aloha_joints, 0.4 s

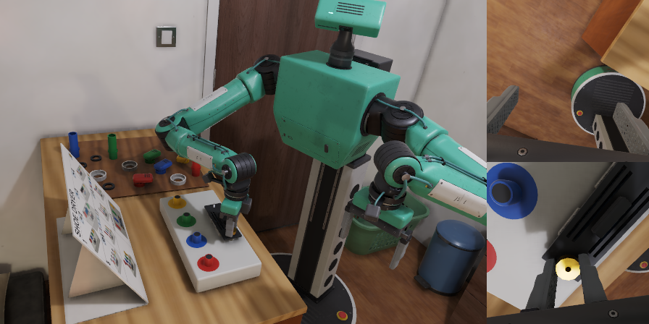R joints 62 16 -77 105 66 -102 146, 477 17 94, -1 -1 -100, -88 -47 1, 25. L joints 60 73 -43 121 92 -110 45, 453 398 280, 0 0 -100, 0 -100 0, 110. Torso joints 676. Base. Camera 1152 627 833, -65 -58 -49, -70 70 11
[1.053, 1.274, -0.754, 2.115, 1.606, -1.921, 0.786, 1.00, 1.091, 0.280, -1.340, 1.838, 1.147, -1.779, 2.543, 0.23, 0.676, 0.000, 0.000, 0.000]

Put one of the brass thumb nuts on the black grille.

[1.054, 1.273, -0.754, 2.116, 1.606, -1.922, 0.787, 1.00, 1.090, 0.280, -1.341, 1.844, 1.138, -1.773, 2.547, 0.32, 0.676, 0.000, 0.000, 0.000]
